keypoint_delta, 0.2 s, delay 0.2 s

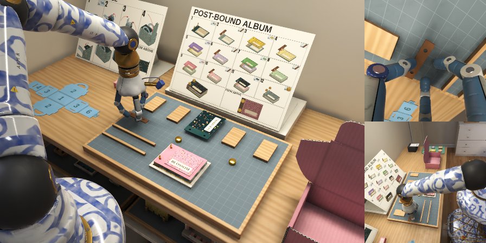R -153 608 789, 1 100 0, -58 1 -81, 32, tips 0 -24 147, 21 12 146, -21 12 147. Base. Camera 658, 0 63 78, 100 0 0

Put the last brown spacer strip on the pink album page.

R500510500502500505497500497i501500501m499500500
